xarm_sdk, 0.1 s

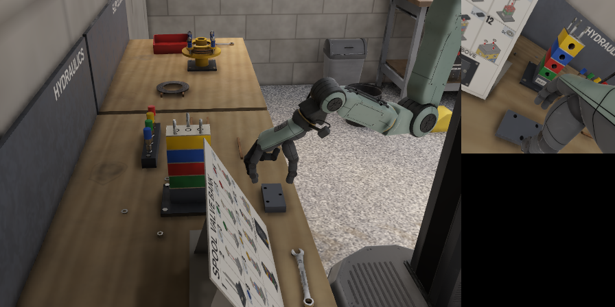R 557 141 78, 2 5 -100, 98 -18 1, 73, tips 20 9 149, 31 101 150, 8 102 150, -13 48 80. Base. Camera 750 1138 733, -7 -86 -50, -100 8 1
arm.set_servo_cartesian([556.6, 141.3, 77.6, 179.4, -2.9, 79.8])
arm.set_gripper_position(538)
arm.move_thumb(19.9, 9.3, 149.0)
arm.move_index(30.8, 101.2, 150.0)
arm.move_middle(8.3, 101.6, 149.8)
arm.move_ring(-13.5, 48.5, 80.0)
base.move(0.0, 0.0, 0.0)

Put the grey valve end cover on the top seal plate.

arm.set_servo_cartesian([550.4, 142.9, 68.0, 180.0, -0.4, 86.2])
arm.set_gripper_position(535)
arm.move_thumb(19.9, 9.8, 149.0)
arm.move_index(30.7, 101.5, 150.0)
arm.move_middle(8.2, 101.9, 149.9)
arm.move_ring(-13.5, 48.5, 79.4)
